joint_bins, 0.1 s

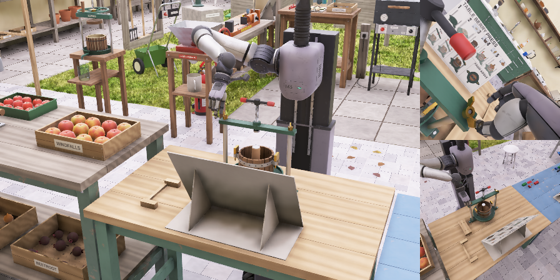R joints 146 64 41 126 76 60 -117, 469 -187 276, 0 0 -100, 100 -1 0, 22, tips 11 18 104, 13 67 105, 5 37 62, -9 34 55. Torso joints 778. Base. Camera 2060 545 938, -82 -40 -40, -43 90 -2

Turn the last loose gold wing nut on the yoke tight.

126 121 130 127 128 127 134 87 128 127 128 128 128 128 128 128 128 128 128 128 128 128 128 128
